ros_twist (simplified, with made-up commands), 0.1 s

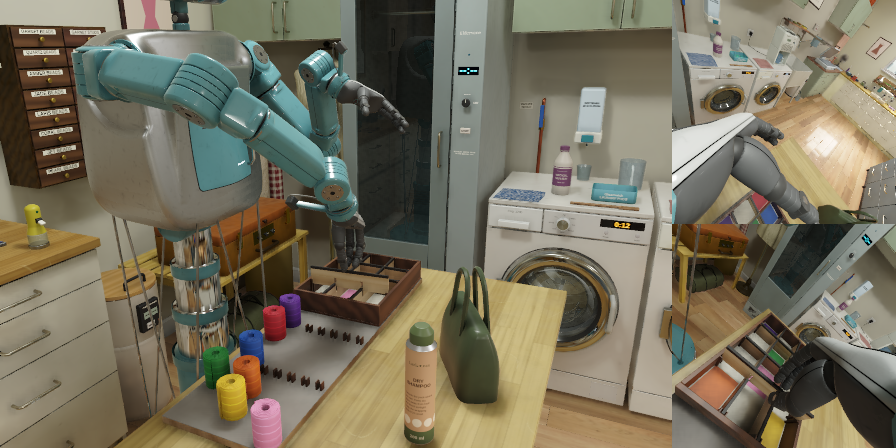R 462 -43 116, 0 -7 -100, 2 100 -7, 13, tips 15 33 124, 22 61 125, 5 61 125. L 464 165 394, 67 -59 -45, -48 -81 35, 96, tips 15 12 123, 21 -106 124, 4 -106 125. Base. Camera 922 -1004 551, -43 85 -31, 90 44 -2

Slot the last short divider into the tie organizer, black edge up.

right_twist: {linear: {x: 0.010, y: 0.003, z: -0.079}, angular: {x: 0.00, y: 0.00, z: 0.00}}
right_gripper: {position: 0.014}
right_thumb: {thumb_x: 0.000, thumb_y: 0.000, thumb_z: 0.000}
right_index: {index_x: 0.000, index_y: 0.000, index_z: 0.000}
right_middle: {middle_x: 0.000, middle_y: 0.000, middle_z: 0.000}
left_twist: {linear: {x: 0.000, y: 0.000, z: 0.000}, angular: {x: 0.00, y: 0.00, z: 0.00}}
left_gripper: {position: 0.096}
left_thumb: {thumb_x: 0.000, thumb_y: 0.000, thumb_z: 0.000}
left_index: {index_x: 0.000, index_y: 0.000, index_z: 0.000}
left_middle: {middle_x: 0.000, middle_y: 0.000, middle_z: 0.000}
cmd_vel: {linear: {x: 0.000, y: 0.000}, angular: {z: 0.00}}
